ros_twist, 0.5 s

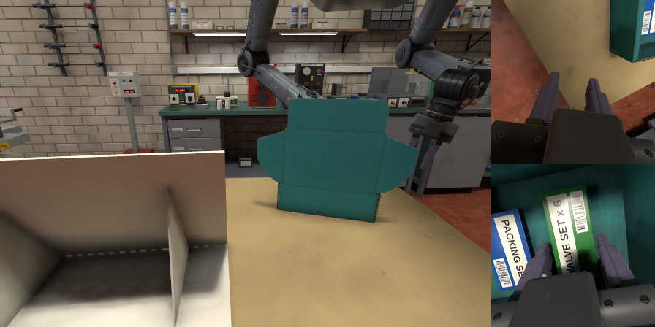R 212 -127 21, 31 -3 -95, -9 -100 0, 60. L 179 151 119, 3 -25 -97, -39 -90 22, 36. Base. Camera 903 -188 364, -92 -17 -36, -18 98 -1

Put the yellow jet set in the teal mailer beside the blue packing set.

right_twist: {linear: {x: 0.000, y: -0.009, z: 0.115}, angular: {x: 0.00, y: 0.00, z: 0.00}}
right_gripper: {position: 0.060}
left_twist: {linear: {x: 0.000, y: 0.000, z: 0.000}, angular: {x: 0.00, y: 0.00, z: 0.00}}
left_gripper: {position: 0.036}
cmd_vel: {linear: {x: 0.000, y: 0.000}, angular: {z: 0.000}}
